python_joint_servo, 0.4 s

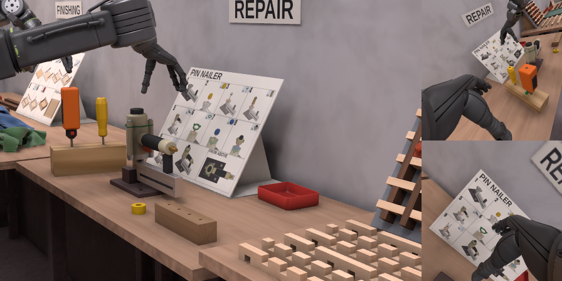R joints 105 20 -95 91 69 -78 74, 585 -13 230, 0 0 -100, 100 0 0, 81, tips 13 -10 103, 18 89 104, 3 90 105, -11 90 102, -24 88 86. L joints 37 90 -17 115 113 -71 2, 419 326 263, -12 -23 -97, -87 49 -1, 81, tips 13 10 103, 18 -89 104, 3 -90 105, -11 -90 102, -24 -88 86. Torso joints 649. Base. Camera -239 -1509 422, 53 82 -19, 84 -54 0
right.servo_j([1.831, 0.357, -1.665, 1.587, 1.197, -1.358, 1.288])
right.gripper.move(0.081)
right.move_thumb(0.013, -0.010, 0.103)
right.move_index(0.018, 0.089, 0.104)
right.move_middle(0.003, 0.090, 0.105)
right.move_ring(-0.011, 0.090, 0.102)
right.move_little(-0.024, 0.088, 0.086)
left.servo_j([0.647, 1.565, -0.302, 2.000, 1.968, -1.234, 0.030])
left.gripper.move(0.081)
left.move_thumb(0.013, 0.010, 0.103)
left.move_index(0.018, -0.089, 0.104)
left.move_middle(0.003, -0.090, 0.105)
left.move_ring(-0.011, -0.090, 0.102)
left.move_little(-0.024, -0.088, 0.086)
torso.move(0.649)
base.move(0.000, 0.000, 0.000)

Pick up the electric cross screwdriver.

right.servo_j([1.836, 0.357, -1.670, 1.588, 1.202, -1.355, 1.290])
left.servo_j([1.287, 1.329, -0.957, 1.952, 2.166, -1.270, -0.374])
